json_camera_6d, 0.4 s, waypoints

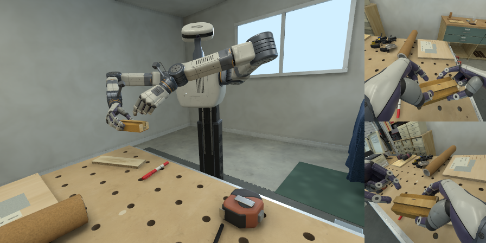R -237 12 774, 75 62 -21, -43 23 -87, 50, tips 15 15 124, 23 80 126, 6 80 125, -10 43 56, -22 42 51. L -174 -36 730, -54 71 45, 43 -23 87, 14, tips 16 -26 124, 18 -66 125, 6 -43 68, -10 -40 60, -22 -40 54. Base. Camera 338, -8 -97 -23
{"right": {"position": [-0.237, 0.012, 0.774], "rotation": [0.496, -0.746, -0.444, -0.434, 0.230, -0.871], "gripper": 0.050, "thumb": [0.015, 0.015, 0.124], "index": [0.023, 0.080, 0.126], "middle": [0.006, 0.080, 0.125], "ring": [-0.010, 0.043, 0.056], "little": [-0.022, 0.042, 0.051]}, "left": {"position": [-0.174, -0.036, 0.730], "rotation": [-0.726, -0.662, 0.187, 0.432, -0.227, 0.873], "gripper": 0.014, "thumb": [0.016, -0.026, 0.124], "index": [0.018, -0.066, 0.125], "middle": [0.006, -0.043, 0.068], "ring": [-0.010, -0.040, 0.060], "little": [-0.022, -0.040, 0.054]}, "base": [0.000, 0.000, 0.000]}

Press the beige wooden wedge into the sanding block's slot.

{"right": {"position": [-0.237, 0.012, 0.774], "rotation": [0.495, -0.747, -0.444, -0.434, 0.230, -0.871], "gripper": 0.035, "thumb": [0.019, 0.058, 0.110], "index": [0.022, 0.057, 0.121], "middle": [0.005, 0.058, 0.118], "ring": [-0.010, 0.043, 0.056], "little": [-0.021, 0.042, 0.051]}, "left": {"position": [-0.170, -0.038, 0.728], "rotation": [-0.726, -0.659, 0.195, 0.436, -0.222, 0.872], "gripper": 0.015, "thumb": [0.015, -0.025, 0.124], "index": [0.015, -0.068, 0.125], "middle": [0.006, -0.043, 0.074], "ring": [-0.010, -0.040, 0.065], "little": [-0.021, -0.039, 0.059]}, "base": [0.000, 0.000, 0.000]}
